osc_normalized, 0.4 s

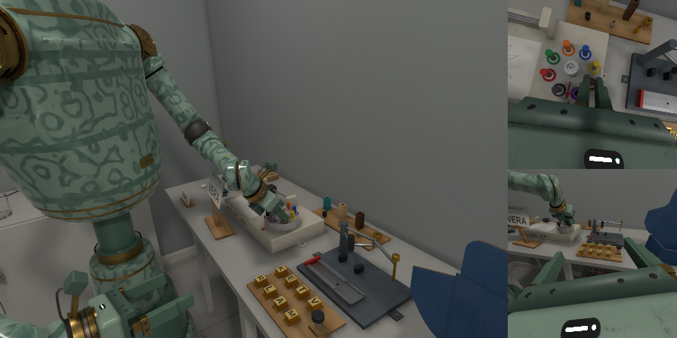R 298 -256 175, 65 76 -8, 75 -61 25, 110. L 455 144 97, 48 39 -79, 63 -78 -1, 10. Base. Camera 543 -630 543, -19 92 -35, 98 18 -8

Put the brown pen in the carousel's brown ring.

[0.000, 0.000, 0.000, 0.000, 0.000, 0.000, -1.00, 0.002, -0.001, 0.003, 0.000, 0.000, 0.000, 0.52, 0.000, 0.000, 0.000]
